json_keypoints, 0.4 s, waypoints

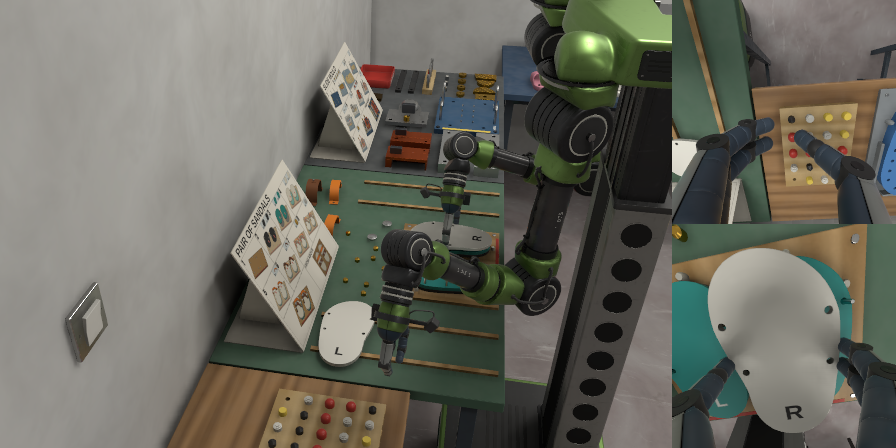R 276 -124 72, 0 0 -100, -9 -100 0, 109, tips 0 -62 146, 12 64 147, -12 64 147. L 358 460 152, 0 0 -100, 16 99 0, 22, tips 0 20 145, 12 -19 147, -12 -19 147. Base. Camera 270 1446 1139, 16 -81 -56, -98 -19 0
{"right": {"points": [275.8, -123.2, 191.7, 281.3, -59.4, 71.4, 270.1, -188.1, 72.0], "thumb": [0.0, -62.2, 145.5], "index": [11.5, 64.2, 147.1], "middle": [-11.5, 64.0, 146.8]}, "left": {"points": [358.0, 460.0, 272.0, 361.3, 480.9, 152.1, 354.6, 439.7, 152.0], "thumb": [0.0, 19.8, 145.5], "index": [11.5, -19.0, 146.9], "middle": [-11.5, -19.0, 146.6]}, "base": [0.0, 0.0, 0.000]}

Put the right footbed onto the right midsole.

{"right": {"points": [273.2, -120.9, 189.1, 277.0, -63.6, 69.2, 268.4, -177.7, 69.0], "thumb": [0.0, -36.1, 147.2], "index": [11.5, 42.6, 149.4], "middle": [-11.5, 42.3, 149.3]}, "left": {"points": [358.4, 460.1, 271.8, 361.6, 481.1, 151.9, 354.8, 439.7, 151.8], "thumb": [0.0, 20.1, 145.5], "index": [11.5, -18.9, 146.9], "middle": [-11.5, -19.1, 147.1]}, "base": [0.2, -0.1, 0.000]}
